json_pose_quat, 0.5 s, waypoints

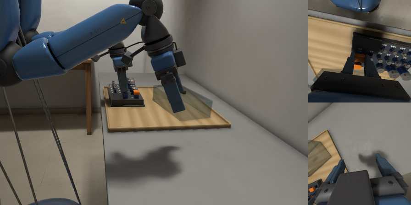R 472 -221 938, 41 -1 -91, -29 -95 -12, 94. L 381 160 856, 19 -3 -98, 0 100 -3, 30. Base. Camera 272 -781 1121, 23 92 -32, 97 -22 7
{"right": {"position": [0.472, -0.221, 0.938], "rotation": [0.029, -0.965, 0.155, -0.210], "gripper": 0.094}, "left": {"position": [0.381, 0.160, 0.856], "rotation": [0.093, 0.000, 0.995, -0.017], "gripper": 0.030}, "base": [0.000, 0.000, 0.000]}

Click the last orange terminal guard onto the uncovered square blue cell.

{"left": {"position": [0.383, 0.156, 0.851], "rotation": [0.110, 0.000, 0.994, -0.029], "gripper": 0.001}}
